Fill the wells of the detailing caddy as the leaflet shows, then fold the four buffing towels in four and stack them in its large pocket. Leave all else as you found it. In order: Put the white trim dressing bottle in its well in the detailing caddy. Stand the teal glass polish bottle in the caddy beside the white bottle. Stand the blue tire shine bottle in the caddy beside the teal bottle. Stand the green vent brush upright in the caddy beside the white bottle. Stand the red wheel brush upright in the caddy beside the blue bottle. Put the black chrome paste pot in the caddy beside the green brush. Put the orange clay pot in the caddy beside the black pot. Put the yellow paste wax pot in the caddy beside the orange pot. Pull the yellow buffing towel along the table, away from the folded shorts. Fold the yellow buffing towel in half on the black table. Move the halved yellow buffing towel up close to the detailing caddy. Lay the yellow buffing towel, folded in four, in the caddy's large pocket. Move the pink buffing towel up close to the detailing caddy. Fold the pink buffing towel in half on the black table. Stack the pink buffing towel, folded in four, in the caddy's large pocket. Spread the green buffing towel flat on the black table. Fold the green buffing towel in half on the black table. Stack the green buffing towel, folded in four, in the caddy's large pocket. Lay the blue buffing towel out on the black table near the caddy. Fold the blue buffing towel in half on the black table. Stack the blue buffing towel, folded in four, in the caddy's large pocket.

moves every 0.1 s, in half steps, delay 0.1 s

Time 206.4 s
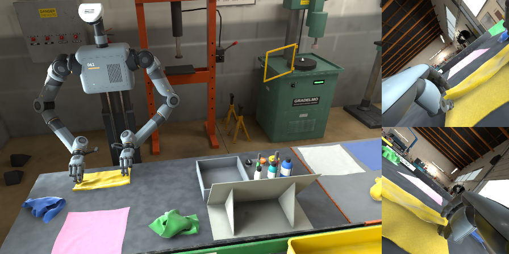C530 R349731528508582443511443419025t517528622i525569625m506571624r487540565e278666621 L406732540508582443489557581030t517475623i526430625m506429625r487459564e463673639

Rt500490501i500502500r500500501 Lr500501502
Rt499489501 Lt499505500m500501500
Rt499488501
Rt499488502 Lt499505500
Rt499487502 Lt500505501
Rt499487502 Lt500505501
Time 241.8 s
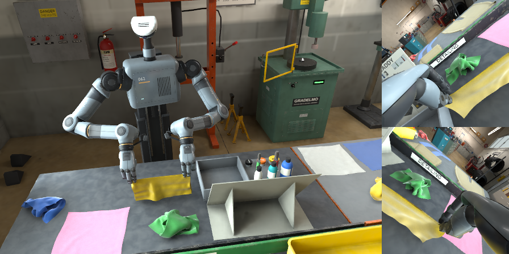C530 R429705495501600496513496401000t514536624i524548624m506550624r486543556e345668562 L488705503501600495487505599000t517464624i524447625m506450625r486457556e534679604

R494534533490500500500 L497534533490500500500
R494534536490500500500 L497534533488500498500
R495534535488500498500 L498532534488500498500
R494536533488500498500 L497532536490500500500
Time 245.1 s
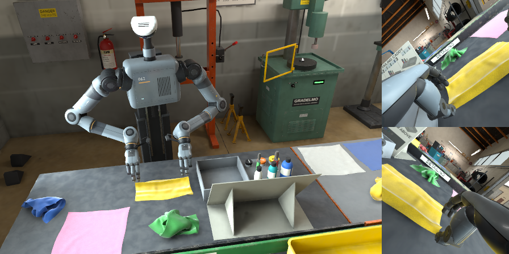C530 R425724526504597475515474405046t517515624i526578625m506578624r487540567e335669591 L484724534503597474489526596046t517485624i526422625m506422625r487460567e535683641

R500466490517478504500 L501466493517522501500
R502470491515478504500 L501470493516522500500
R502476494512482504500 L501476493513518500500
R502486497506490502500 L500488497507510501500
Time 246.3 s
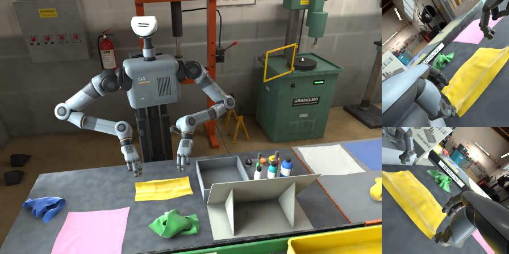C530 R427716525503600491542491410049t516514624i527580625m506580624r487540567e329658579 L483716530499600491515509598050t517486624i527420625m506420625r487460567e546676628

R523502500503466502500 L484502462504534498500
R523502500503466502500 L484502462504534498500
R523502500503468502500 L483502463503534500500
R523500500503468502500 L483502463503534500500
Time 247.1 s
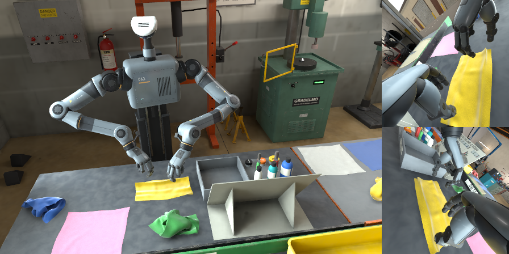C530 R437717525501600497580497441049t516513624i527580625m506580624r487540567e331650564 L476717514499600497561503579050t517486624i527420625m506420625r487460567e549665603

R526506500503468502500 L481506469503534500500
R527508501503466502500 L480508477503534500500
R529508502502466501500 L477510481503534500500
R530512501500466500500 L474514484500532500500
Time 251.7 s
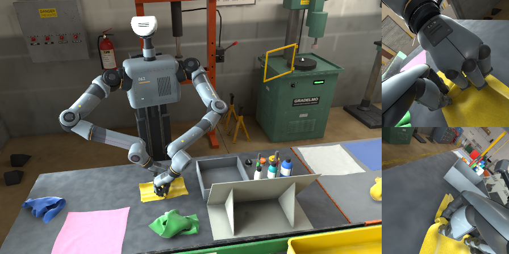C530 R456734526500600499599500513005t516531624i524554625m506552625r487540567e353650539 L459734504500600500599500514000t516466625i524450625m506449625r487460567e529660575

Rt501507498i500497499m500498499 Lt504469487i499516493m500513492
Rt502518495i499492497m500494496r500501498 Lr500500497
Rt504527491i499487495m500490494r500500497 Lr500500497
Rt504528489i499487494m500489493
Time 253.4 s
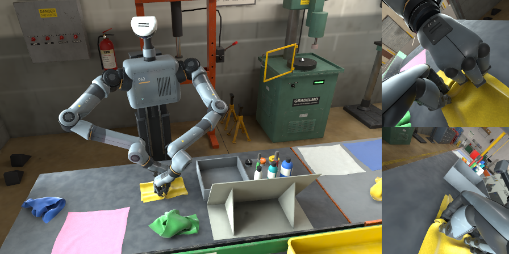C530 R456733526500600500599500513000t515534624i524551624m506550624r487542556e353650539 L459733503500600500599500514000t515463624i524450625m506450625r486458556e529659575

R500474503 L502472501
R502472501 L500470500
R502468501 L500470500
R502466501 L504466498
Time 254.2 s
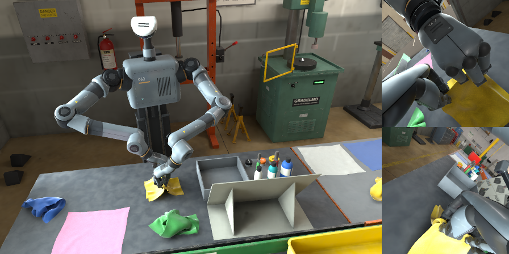C530 R457719527500600500599500513000t515534624i524551624m506550624r486542556e350643538 L460719503500600500599500514000t515463624i524450625m506450625r486457556e535654575

R506460502 L507460501
R504470501 L506470499
R504482501 L503482500e507486498
R502492501 L503492500
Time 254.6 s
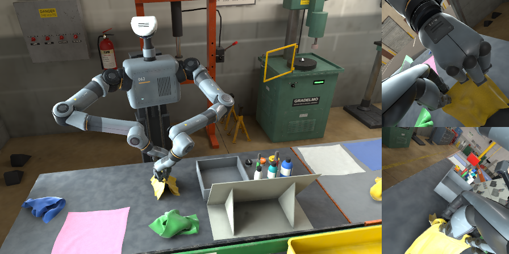C530 R458711527500600500599500513000t515534624i524551624m506550624r486542556e350639537 L462711503500600500599500514000t515463624i524450625m506450625r486457556e537651576

hold
R500500500 L500500500
hold
hold
hold
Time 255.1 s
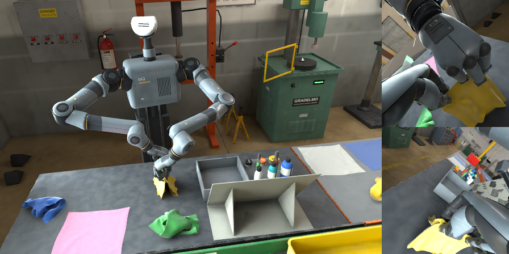C530 R458710527500600500599500513000t515534624i524551624m506550624r486542556e350639537 L462710503500600500599500514000t515463624i524450625m506450625r486457556e538650575

hold
R504490501 L504492501
R510480503e506488492 L510482500
R519464502 L519464502
R526452503 L526452503
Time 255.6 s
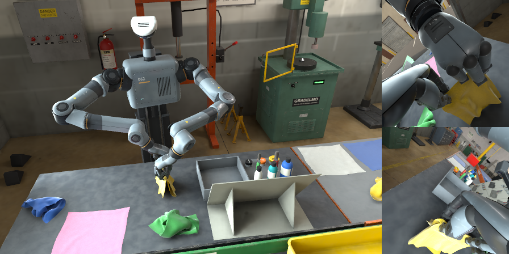C530 R460707527500600500599500513000t515534624i524551624m506550624r486542556e350638536 L463707503500600501599500514000t515463624i524450625m506450625r486457556e539649575

R530444504 L532444502
R532442502 L532442502
R532442502 L532442502
R536442503 L536444503
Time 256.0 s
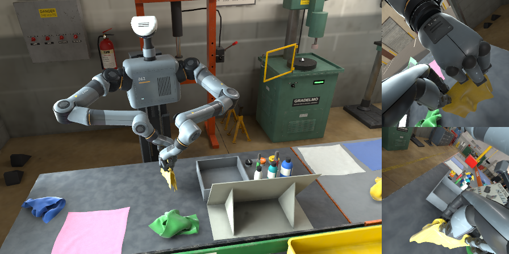C530 R466695527500600500599500513000t515534624i524551624m506550624r486542556e354635532 L470695504500600500599500514000t515463624i524450625m506450625r486457556e544645577

R545448505 L545448505
R553456507 L555456505
R564468510501500498500 L563468507
R571478511 L569480509e528480525
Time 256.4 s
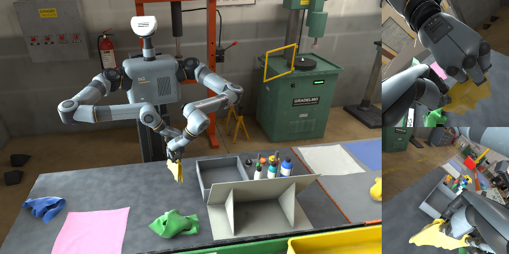C530 R477684528500600500599500513000t515534624i524551624m506550624r486542556e362633528 L480684505499600500599501514000t515463624i524450625m506450625r486457556e549640581

R574490510 L574490510
R575498512e575502480 L577496510
R577500513e578506486 L578502511
R578498511e579510491 L578502511
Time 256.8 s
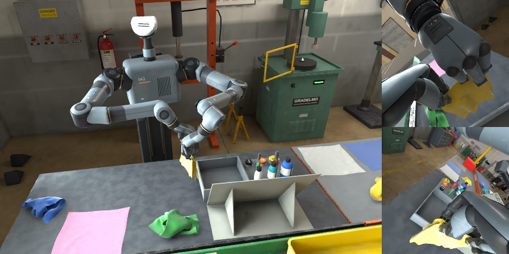C530 R493682530500600500599500514000t515534624i524551624m506550624r486542556e378634523 L497682507499600500599501514000t515463624i524450625m506450625r486457556e556637588

R577500513e578508496 L575500512
R575502512e575502499 L575500512
R574504510 L575502512
R571506511 L572506509
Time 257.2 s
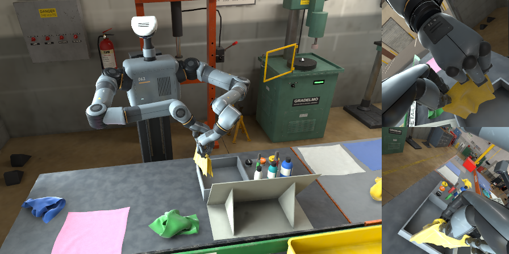C530 R510682533500600500599500514000t515534624i524551624m506550624r486542556e395635521 L514682509499600500599501514000t515463624i524450625m506450625r486457556e560635594

R567508510 L567508510
R562512509 L562512509
R557516509 L558516508
R552520508 L553518507
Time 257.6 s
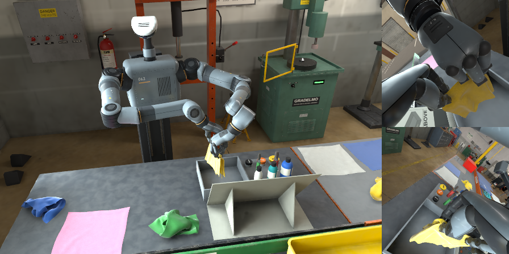C530 R524684535499600500599501514000t515534624i524551624m506550624r486542556e410636523 L528685511499600500599501514000t515463624i524450625m506450625r486457556e562635598

R548522507 L548520507
R545524508 L543522507
R543524507 L542522505e502498501
R542524505 L540522504
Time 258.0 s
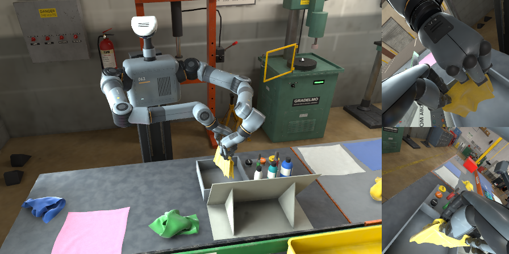C530 R535689536499600500599501514000t515534624i524551624m506550624r486542556e421638527 L539689513499600500599501514000t515463624i524450625m506450625r486457556e563636600

R540524504 L540522504
R536522506 L536520506
R527516504 L527514504
R516510502 L517510501
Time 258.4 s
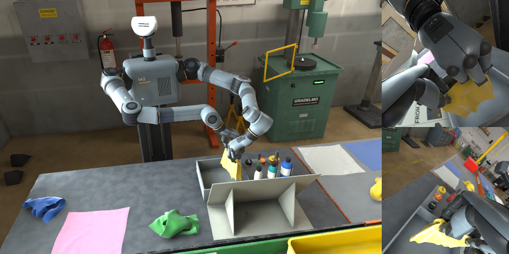C530 R544694538500600500599500514000t515534624i524551624m506550624r486542556e430639532 L547694514499600500599501514000t515463624i524450625m506450625r486457556e563636600

R506506502 L507504501
hold
hold
hold
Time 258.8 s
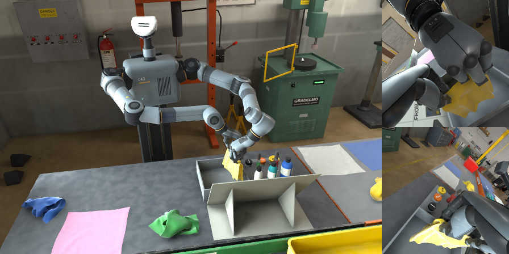C530 R545694538500600500599500513000t515534624i524551624m506550624r486542556e432639534 L549695514499600500599501514000t515463624i524450625m506450625r486457556e562637600

hold
hold
hold
hold
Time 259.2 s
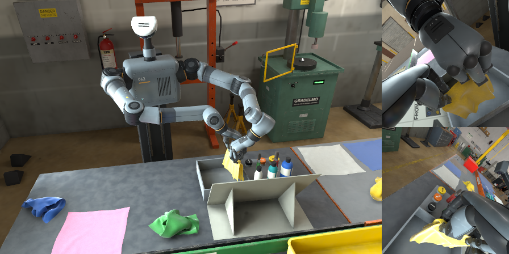C530 R545695538500600500599500514000t515534624i524551624m506550624r486542556e432640534 L549695514499600500599501514000t515463624i524450625m506450625r486457556e562637600

hold
hold
R500502500501500498500 L500502500501500496500
R503502500501500493500 L501504498500500490500
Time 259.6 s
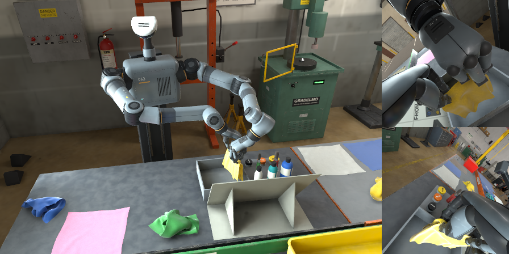C530 R545695538500600500599500514000t515534624i524551624m506550624r486542556e432640534 L549695514500600500599500514000t515463624i524450625m506450625r486457556e562637600

R503504500502500484500 L504504498501500486500
R503508500503500480500 L506506499502500481500
R506510499503500477500 L506508499503500477500
R507512501504500475500e474526497 L506510499503500474500
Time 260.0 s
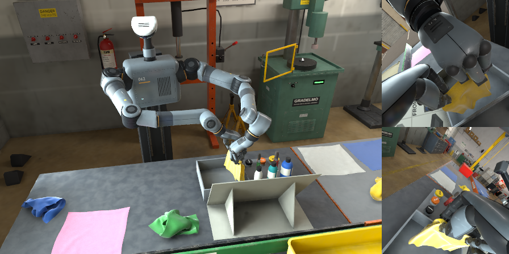C530 R547696538512599502598488514000t515534624i524551624m506550624r486542556e429643533 L550696514512599502598488514000t515463624i524450625m506450625r486457556e563636600

R507514501504500475500e474530500 L506512499503500474500
R506514499503500474500e476536504 L506514499504500475500
R504518498502500476500 L506518499503500477500
R501522498503500477500 L501520498503500477500
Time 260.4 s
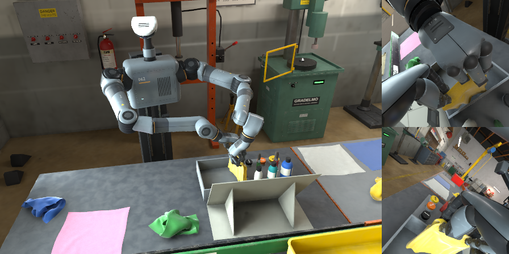C530 R549699538531595504594469513000t515535624i524551624m506550624r486542556e423650533 L553699514531595505594469513000t515463624i524450625m506450625r486457556e562635599

R497526500504500483500 L496524499502502481500
R493526499502500488500 L493524499502502488500
R486524499501500493500 L487522500501500493500
R481520498502500494500 L481520498499500494500
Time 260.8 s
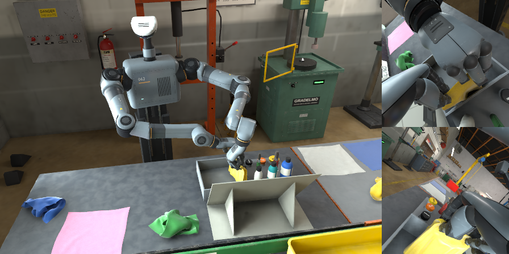C530 R548704538542591506590458513000t515535624i524551624m506550624r486542556e419657535 L552704514541591506590458512000t515462624i524450625m506450625r486457556e561636598

R477516497 L474516497
R473512496 L473512496
R470510496 L473510496
R470510496 L473510496e496498492
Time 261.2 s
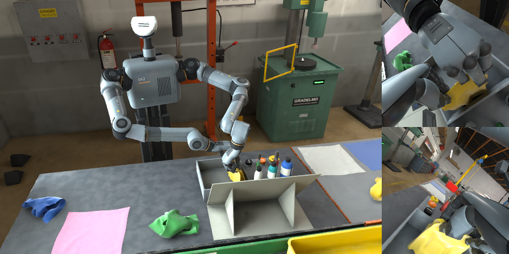C530 R543707537543590506589456512000t515535624i524551624m506550624r486542556e414659535 L547707513543590506589456512000t515462624i524450625m506450625r486457556e560638596

R473510496499500502500 L470510496502500501500e495500491
R473512496499500504500 L471512495500500503500
R470516496499500504500 L471514495499500504500
R471516498501500506500 L473516496498500506500
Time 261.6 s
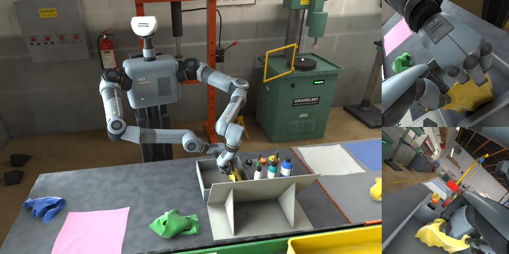C530 R537710536542591506590458512000t515535624i524551624m506550624r486542556e408661534 L540710512542591506590457512000t515462624i524450625m506450625r486457556e559639594

R473518496499500507500 L471518498499500507500
R473518496499500507500 L473518496499500507500
R473518496499500507500 L473518496499500507500
R473518496499500507500 L473518496498500509500
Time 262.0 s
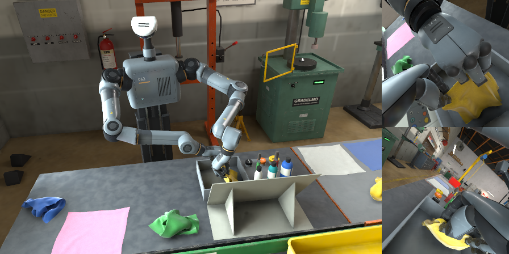C530 R530714535537593505592462513000t515535624i524551624m506550624r486542556e404661533 L534714511537593506592462512000t515462624i524450625m506450625r486457556e557642593

R474520497498500509500 L475518496498500509500
R477520497498500509500 L477520497498500509500
R481520498498500512500 L480522499497500510500
R483522499498500512500 L484522498498500512500
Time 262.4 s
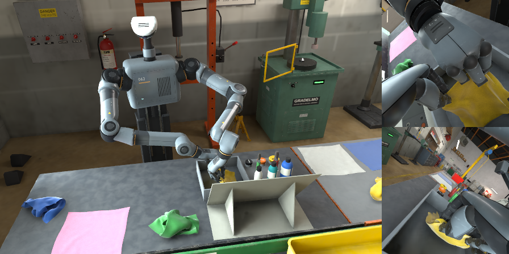C530 R525718534531595504594468513000t515535624i524551624m506550624r486542556e400661533 L528719511531595505594468513000t515462624i524450625m506450625r486457556e556645592

R484524498498500512500 L484522498498500512500
R483524496498500512500 L484524498498500512500
R484520498498500512500 L484522498498500512500
R484520498498500512500 L484520498498500512500
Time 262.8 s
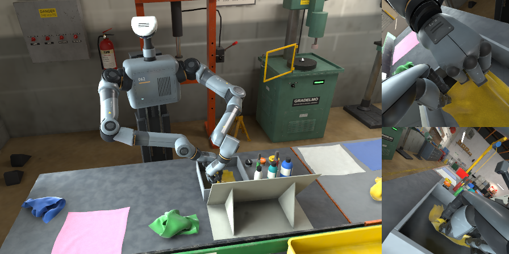C530 R521724534523597503596477513000t515535624i524551624m506550624r486542556e400661532 L525724510523597504596477513000t515463624i524450625m506450625r486457556e554648592

R490516500498500509500 L488516498498500509500
R494510501499500507500 L494510501499500504500
R497504500 L497504500
L498500499499500502500
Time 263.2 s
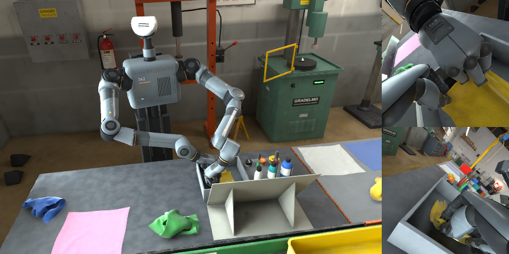C530 R519727533517599503598483514000t515535624i524551624m506550624r486542556e401660532 L522727510517598503598482513000t515463624i524450625m506450625r486457556e553651592

hold
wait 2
R499498502i499487495 Lt505472488i499515493m500512493
R497496500t504519493i500494497m500495496r500500502 L499498502t504481493i499507497m500505496r500501503
R497496500t502503498i501507500m500509499r500499505 L497496500t502499498i501493500m500492499r500501505
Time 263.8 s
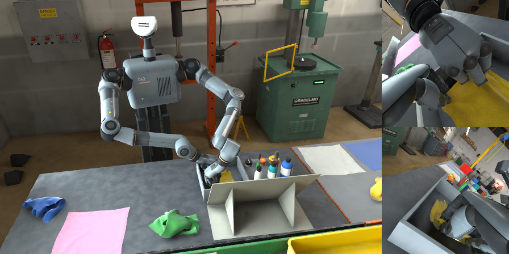C530 R519727533517599502598483514000t515535624i524551624m506550624r486542556e401660532 L522727510517599503598483514000t515463624i524450625m506450625r486457556e553651592

R497494500t502491500i501515500m500518500r500500507 L496494499t501512500i501484501m500483500r500504507
R496492499t501488500i502517500m500518500r500498508 L496490499t501515500i502482499m500482500r500502507
R496488499t500487501i501514500m500513501 L496488499t500515501i501485499r500500506
R494480501t500494500i501506500m500505500r500499504 L493480499t500506500i501494499r500499504
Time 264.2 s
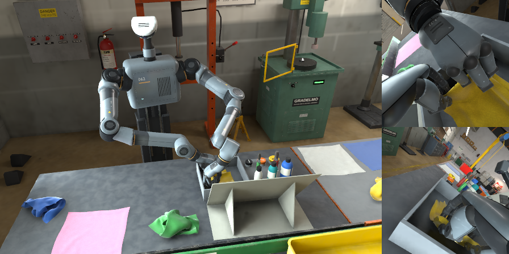C530 R518725533517599503598483514018t517530623i525564624m506565624r487542563e400659531 L522726510517598503598483514017t517470623i525437625m506437624r487461563e553651592

R493474499499500502500t500499500i500501500 L487474500500500503500m500494501
R491470498499500504500m500499500 L490470500500500503500m500498500
R493470499 L493470499500500503500m500501500
R497468500500500503500 L497468500499500504500m500502500
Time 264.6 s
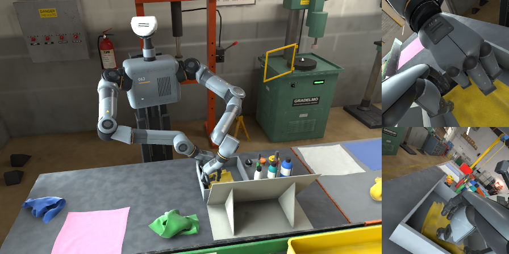C530 R516720533515599502598485514029t517524623i526569624m506570624r487541567e398657530 L520720510515599502598484514030t517476623i526431624m506429624r487460567e554649593

R497462500499500504500 L497464500498500506500e510482503
R497454500499500507500 L497456500499500507500
R496452502500500510500 L497450500499500507500
R497456500498500509500 L498456499499500507500
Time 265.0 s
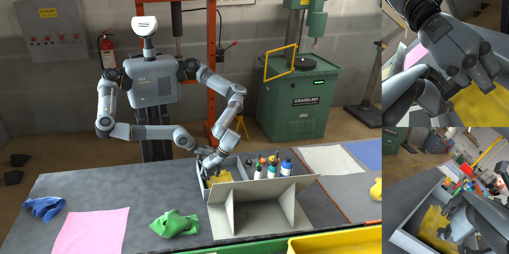C530 R516712533512599502598488513028t517524623i526569624m506569624r487541567e398653528 L519712509511599502598489514029t517476623i526431624m506431624r487460567e556646594

R500464500499500507500 L500466500499500507500
R500480500 L500480500
hold
hold
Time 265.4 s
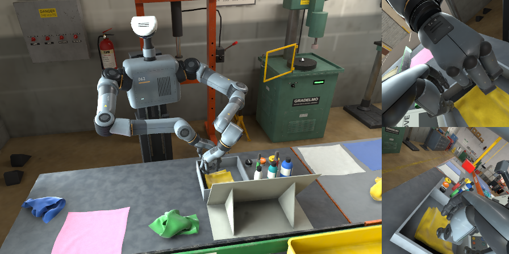C530 R515705533507600501599493514028t517524623i526569624m506569624r487541567e399648525 L519705509507600501599493514029t517476623i526431624m506431624r487460567e558644595

hold
B500500496
B500500484
B500500466
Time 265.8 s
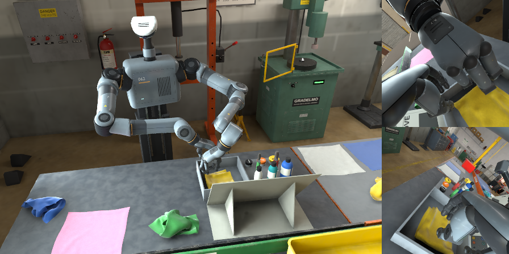C530 R514705533507600501599493513028t517524623i526569624m506569624r487541567e399648526 L518705509507600501599493513029t517476623i526431624m506431624r487460567e557644594

R497500498 L496500499500502500500 B500500450
L493500497 B500500439
R494498498 B500500433
B500500433
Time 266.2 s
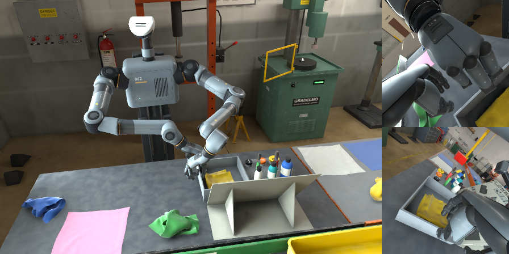C530 R498705522507600500600493498028t517524623i526569624m506569624r487541567e385648532 L498705498507600500600493497029t517476623i526431624m506431624r487460567e551644579

B500500437
R502500501 B500500445
B500500457
R502500501 B500500474
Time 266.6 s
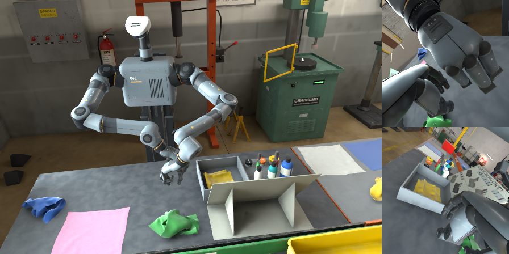C530 R477705512507600499598493479028t517524623i526569624m506569624r487541567e367648544 L472705489507600499598493479029t517476623i526431624m506431624r487460567e539644558

B500500491
R506500502 L506500502
hold
hold
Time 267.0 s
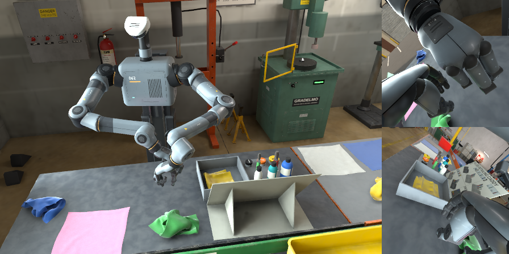C530 R474705512507600499597493476028t517524623i526569624m506569624r487541567e363648547 L468705488507600498597493476029t517476623i526431624m506431624r487460567e536644553

hold
hold
hold
hold
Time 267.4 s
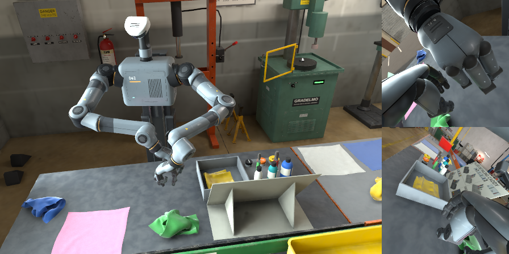C530 R474705512507600499597493477028t517524623i526569624m506569624r487541567e363648547 L469705488507600498597493476029t517476623i526431624m506431624r487460567e536644554

hold
R500504500 L500504500
R500518500e500518500 L500518500e500518500
R499536502e500536500 L499536502e500536500
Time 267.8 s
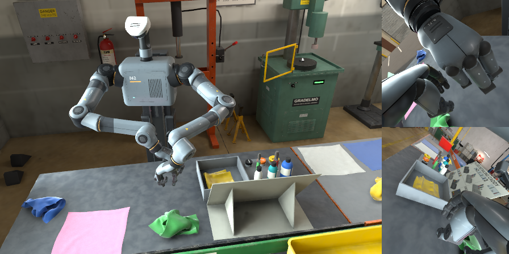C530 R474705512507600498597493477028t517524623i526569624m506569624r487541567e363648547 L469706488507600498597493476029t517476623i526431624m506431624r487460567e536644554

R500548500e500546500 L500548500e500546500
R501552498e502548501 L501552498e497548500
R500548500e502546501 L500548500e497544500
R499538502e500538500 L499538502e500538500
